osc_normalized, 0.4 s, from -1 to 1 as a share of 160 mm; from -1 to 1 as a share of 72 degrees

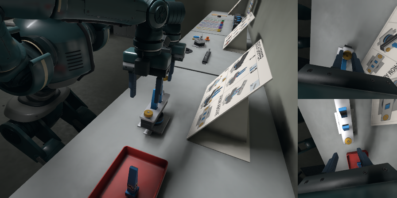R 404 -178 163, 1 -1 -100, 99 -12 1, 59. L 438 0 145, 1 0 -100, 100 -9 1, 26. Base. Camera 485 -604 428, -13 83 -54, 98 20 7

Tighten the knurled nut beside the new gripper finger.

[-0.307, -0.498, 0.156, 0.001, 0.000, -0.001, -1.00, 0.019, -0.099, -0.015, 0.000, 0.000, 0.000, 0.98, 0.000, 0.000, 0.000]
